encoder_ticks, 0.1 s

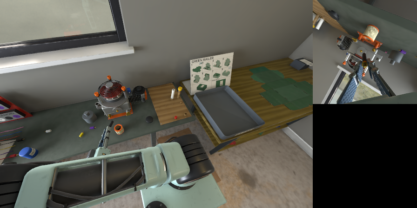R joints -87 61 -4 119 -80 75 135, 338 292 925, 95 -25 -19, 5 73 -68, 18. Torso joints 409. Base. Camera -9 110 1537, 57 -20 -79, -33 -94 0
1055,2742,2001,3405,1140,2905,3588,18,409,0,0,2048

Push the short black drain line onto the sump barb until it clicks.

1018,2839,1970,3403,1065,2925,3678,0,409,0,0,2048
